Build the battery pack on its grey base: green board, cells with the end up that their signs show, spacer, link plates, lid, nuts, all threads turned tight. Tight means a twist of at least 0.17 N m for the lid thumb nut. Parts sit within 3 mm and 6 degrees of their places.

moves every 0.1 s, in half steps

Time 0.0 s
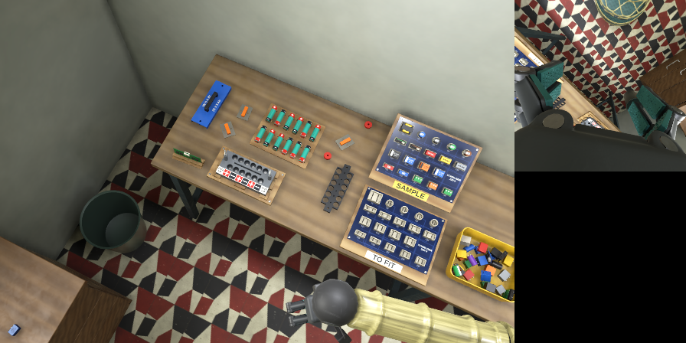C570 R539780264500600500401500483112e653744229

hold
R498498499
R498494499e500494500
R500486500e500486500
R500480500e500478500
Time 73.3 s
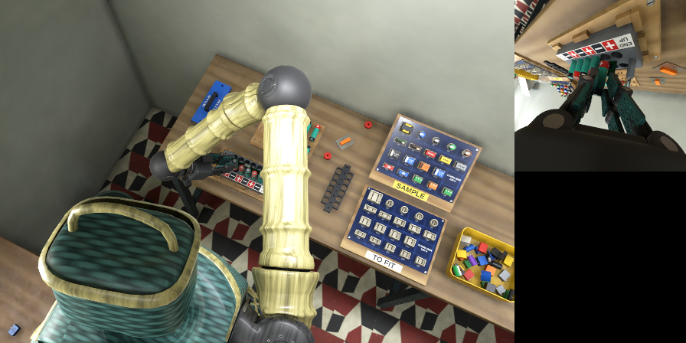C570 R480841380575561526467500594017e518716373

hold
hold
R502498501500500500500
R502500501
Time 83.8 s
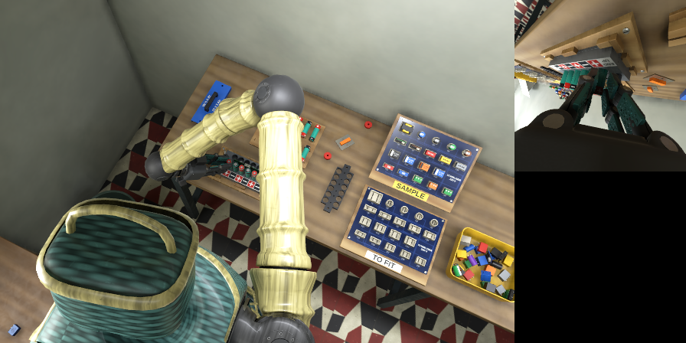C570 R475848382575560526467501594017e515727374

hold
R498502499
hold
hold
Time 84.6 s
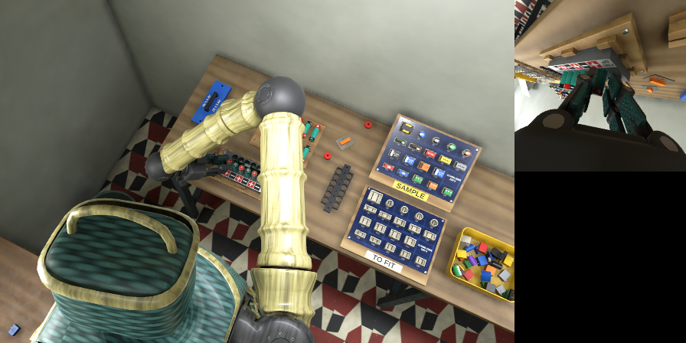C570 R475849382576560526467501594026e516728374

hold
hold
R498496499
R493484497499502502500
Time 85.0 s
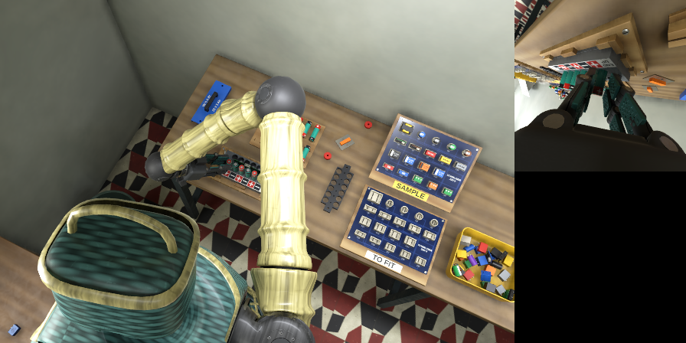C570 R475848382576560526467501594022e516728374

R489468495497508505500
R493456497497518512500
R497448501496526518500
R501448503494530522500
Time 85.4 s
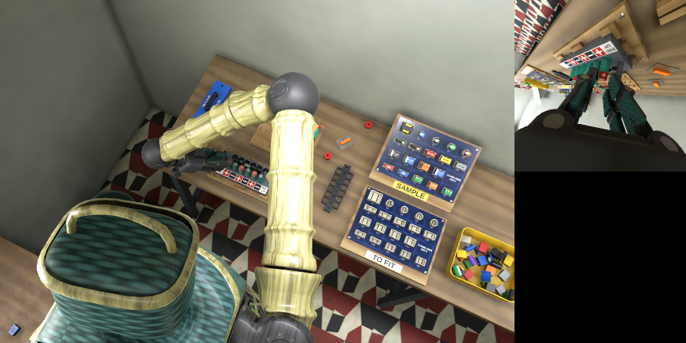C570 R473840382573567516478500598022e523723373

R505452503496530522500
R510456502498532523500
R512460503499532522500
R515464505501532522500
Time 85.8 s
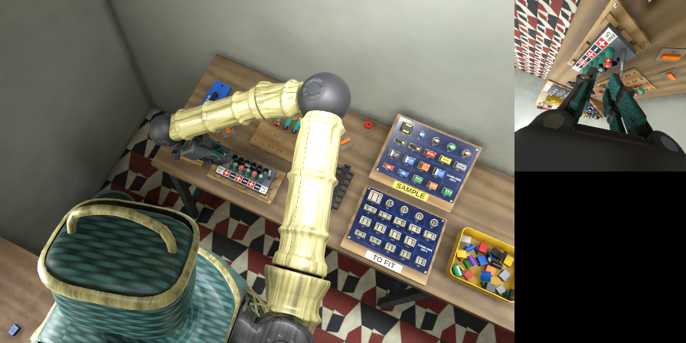C570 R475829383560580497504500600022e540719371

R518468504501532522500e584498480
R521474503502532523500
R522478504505532522500
R526480506506530520500
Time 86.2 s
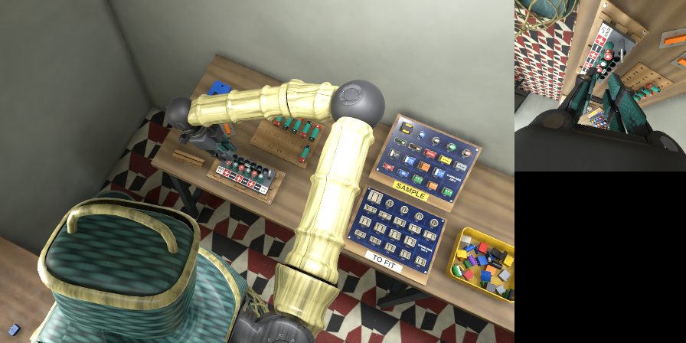C570 R480823384544589487527500596022e557719366

R529482505506530520500
R531488505508532521500
R533490504510532522500
R533492504510532520500
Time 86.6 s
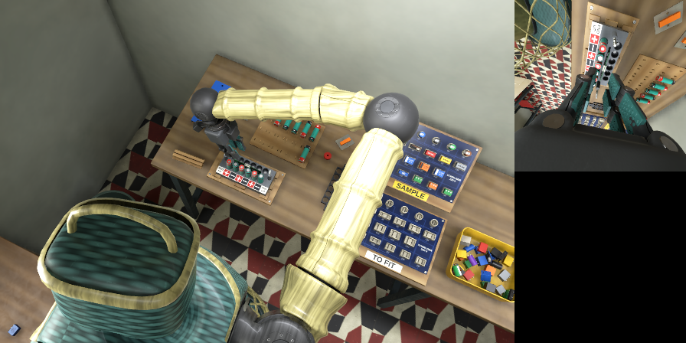C570 R487821385526595485549500587022e575719358

R535496505511532518500
R535500505513530519500e580516451
R537500506514530518500e579518449
R540504505515532516500
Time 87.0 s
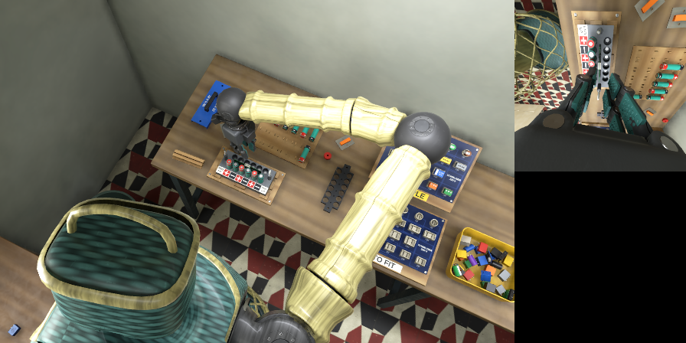C570 R494820386512599489566500575022e591722348

R539506507517532517500
R540508505517530515500
R540510505518530513500
R540512505518530513500
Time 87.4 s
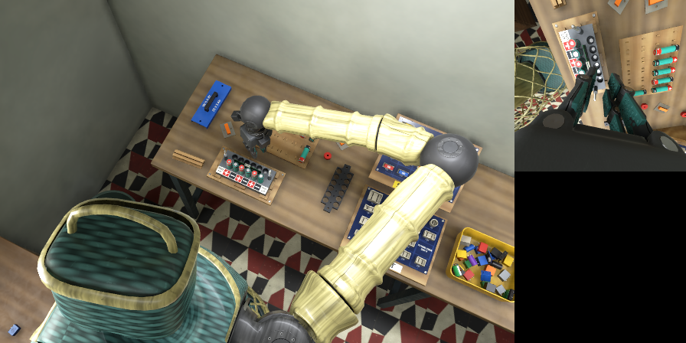C570 R503822387498600503583500556022e605724337

R540514505518530513500
R541516506521532512500
R540516505522532510500e547526447
R540518505521530507500e541532451
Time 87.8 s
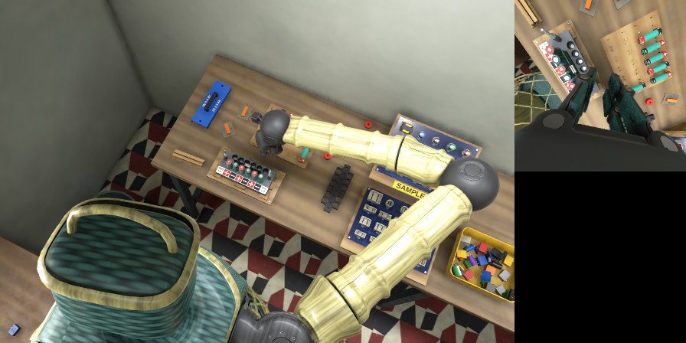C570 R512826389492598519594501535022e616729325

R539518507522530506500
R537520506522532504500
R537520506522532504500
R538522504523532502500
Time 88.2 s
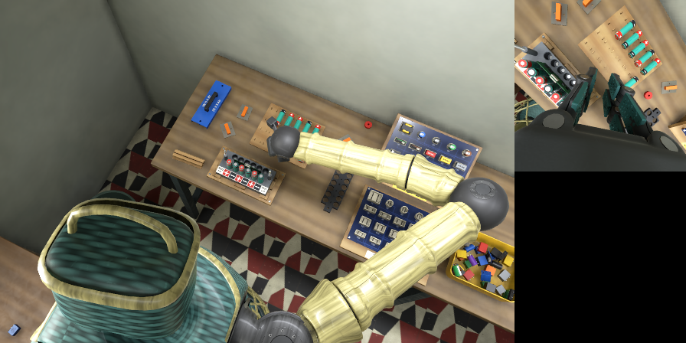C570 R521830390496593536599500512022e622735316

R536524503523530502500
R533524504524530500500
R531524505523532498500
R529522505523532498500e503554484
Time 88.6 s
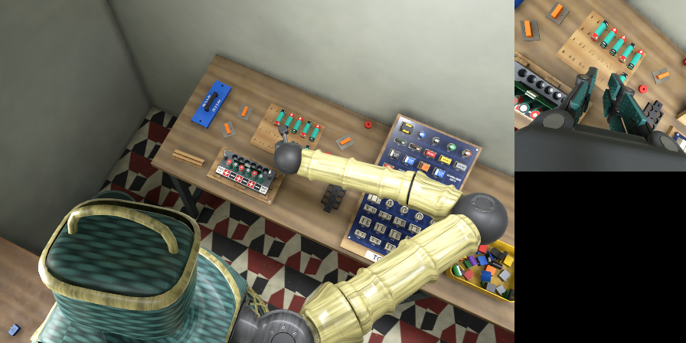C570 R528835391506586551599500488022e626744310

R529524505524532496500
R527524504523532493500
R526526506521532492500
R528530506521530492500
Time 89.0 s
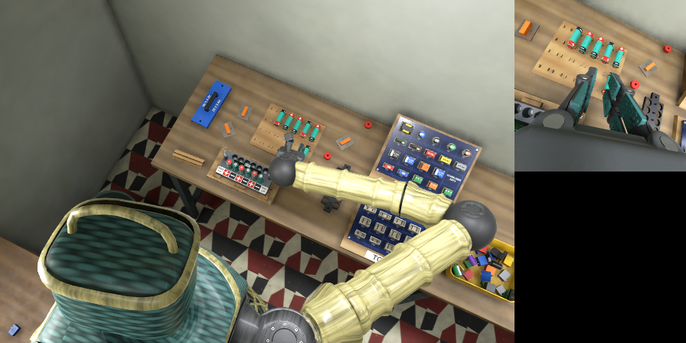C570 R535841392523576561594500465022e625755309

R531536505519526491500
R531540505511516494500
R524540505504506497500
R514524502
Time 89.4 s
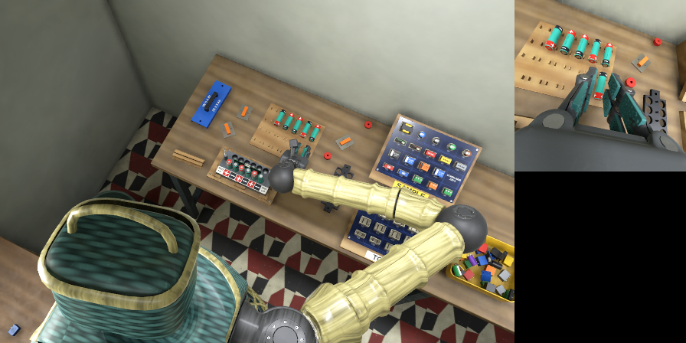C570 R540849393531571564590500456022e623763309

hold
hold
hold
R503514499
R506526496
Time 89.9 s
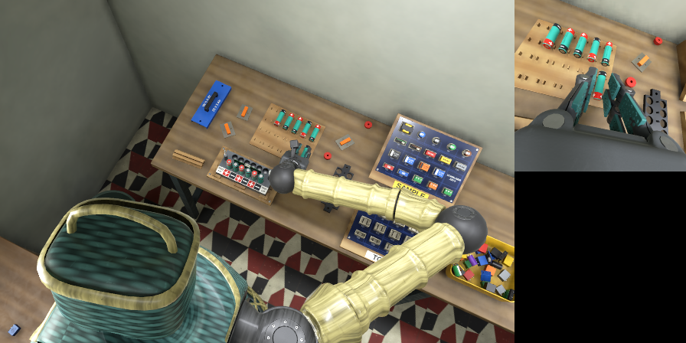C570 R541850393531571564590500456022e623763308

R504528495
R502524496
R501520498
R500518500
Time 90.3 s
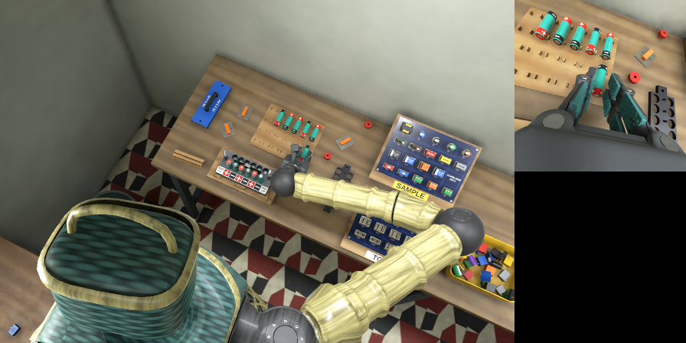C570 R542856393531571564590500456022e623766308

R500512500
R498504499
R498500499500500500478
hold
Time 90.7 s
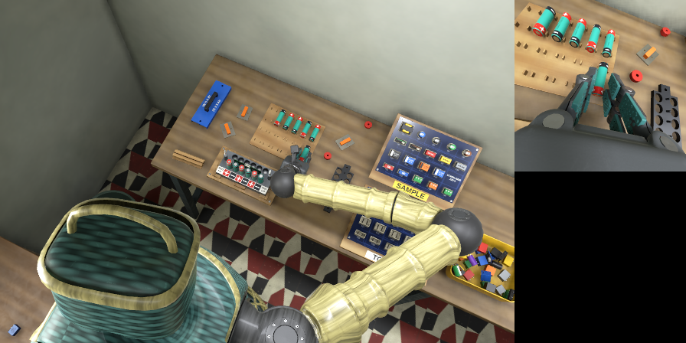C570 R542857392531571564590500456022e623767308

hold
hold
R499496502
R499484502497502501500
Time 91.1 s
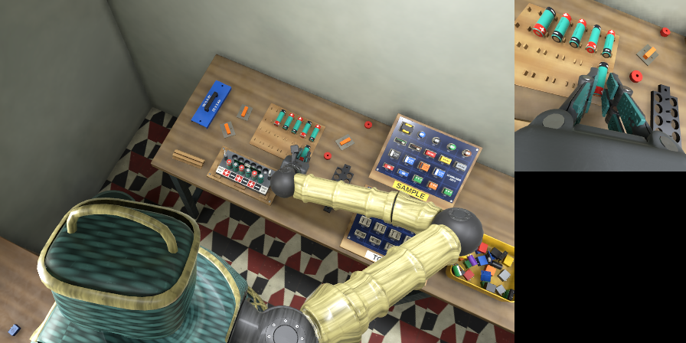C570 R542857393531571563590500456017e623767308

R497472501495504502500
R494472504486508507500
R490478507477512511500
R483478508473516516500e493482521
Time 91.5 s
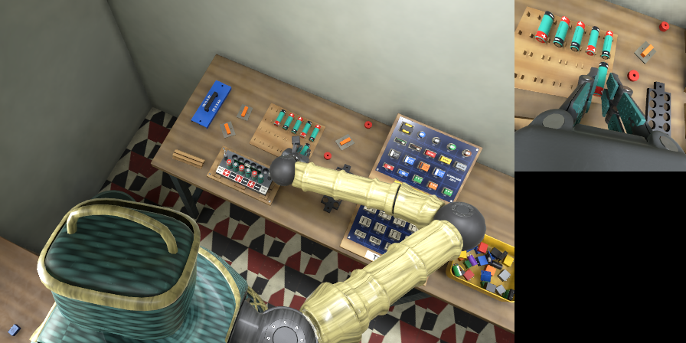C570 R541852393531578554587500451017e622762310

R475480506472516518500e486490525
R468478507472516518500
R464478507474516519500
R457478507473516520500
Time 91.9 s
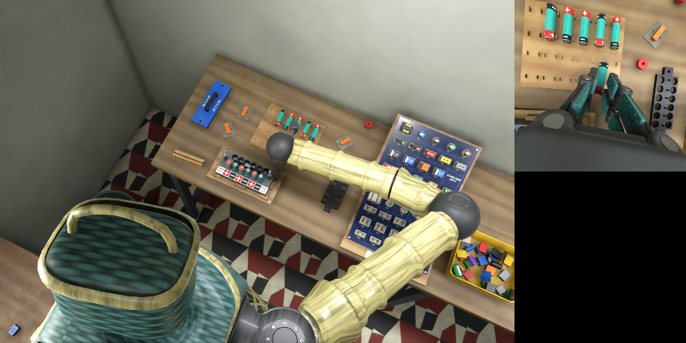C570 R533847395523592531580500440017e619760316

R454480505473518520500
R449480505475518521500
R447482504476516524500
R445482505476516524500e479516521
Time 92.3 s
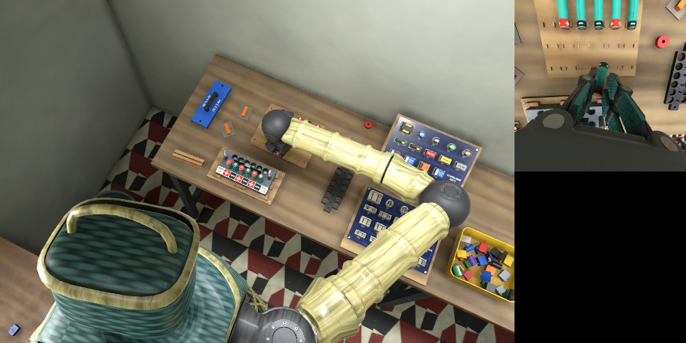C570 R522843396509599510571500430017e615760323

R446484503476516524500
R444484502477516525500
R444486502479516526500
R446490502479516526500
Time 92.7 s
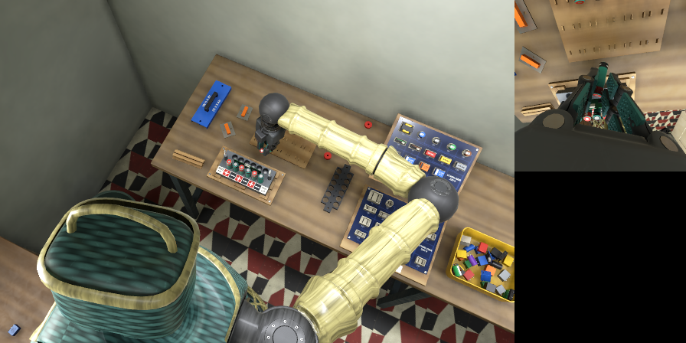C570 R512840396494600495563500423017e610764327

R446490502481516526500
R449492501481516526500e489534499
R453494500482516529500e490542493
R456496499484516530500
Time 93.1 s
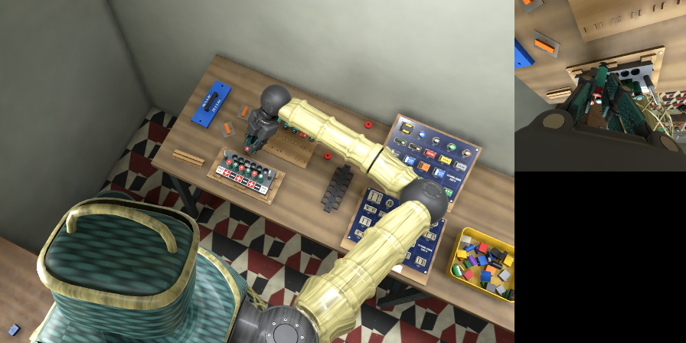C570 R500838397472595483554500416017e607771328

R461498498484518530500
R466502497484518530500
R472504498486516531500
R479508497486516529500
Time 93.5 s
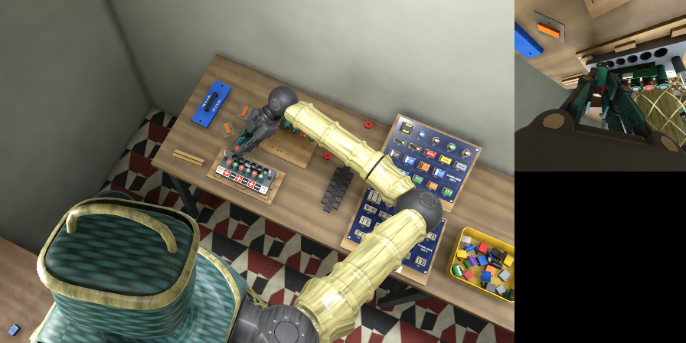C570 R492838396447582476541500409017e606779324

R486510498487516527500
R492508498491512524500
R498506499494508517500
R500502500498504508500
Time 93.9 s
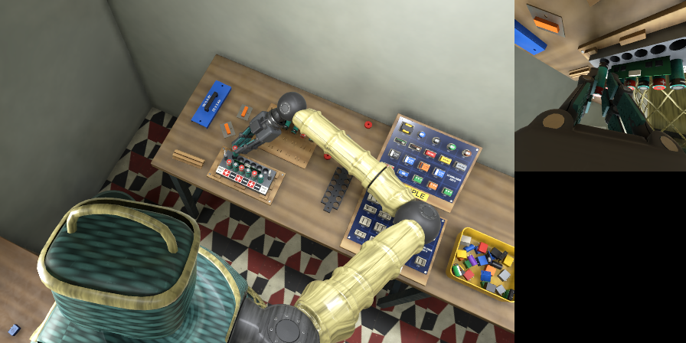C570 R491840396434571477534500406017e607787318

R498500499499502502500
hold
hold
R497506496
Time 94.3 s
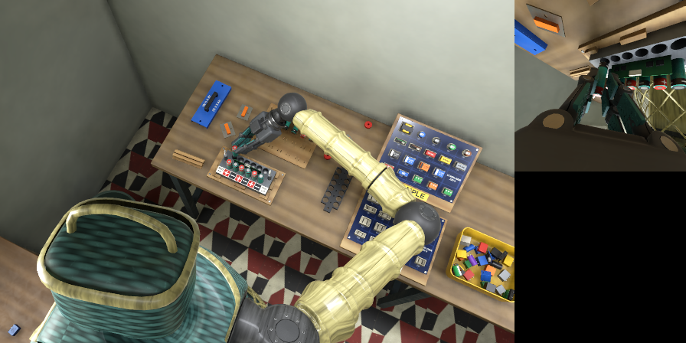C570 R491840396434571477533500406017e607787318

R495512496e498512495
R495514496
R496512498
R498514499502500501500
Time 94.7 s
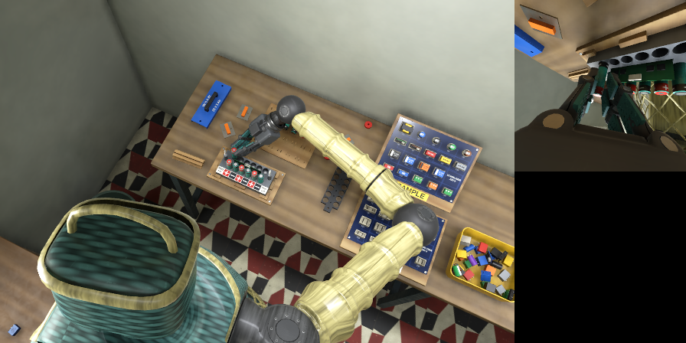C570 R490843395433571477533500406017e606789317

R498518499
R500522500
R500522500
hold
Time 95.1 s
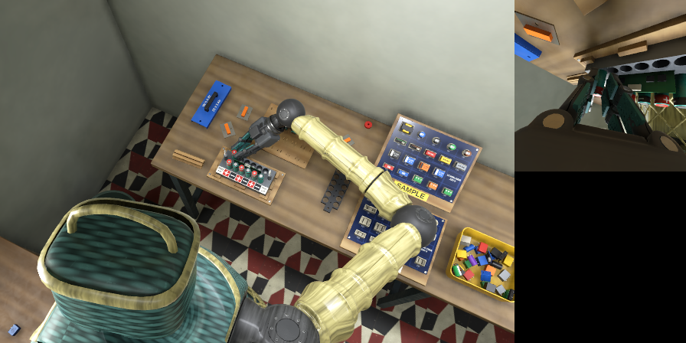C570 R490847395433571477533501406017e606791317

hold
R500502500
hold
R500502500501500498510
R498502499501500498505
